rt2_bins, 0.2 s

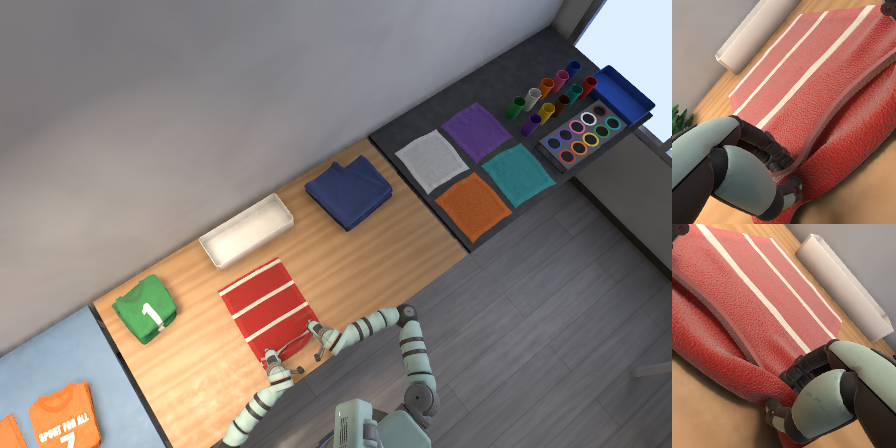R 577 -101 797, 0 3 -100, 100 1 0, 6, tips 15 35 100, 18 52 103, 4 55 103. L 585 78 800, 1 -3 -100, -99 11 -1, 8, tips 14 -34 100, 18 -52 103, 4 -57 103. Base. Camera 318 119 2662, 28 -28 -92, -61 -79 5

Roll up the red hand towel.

0 126 128 128 128 128 128 234 127 122 131 128 130 129 127 128 129 127 128 128 128 128 128 223 127 133 130 128 126 129 128 128 129 128 128 128
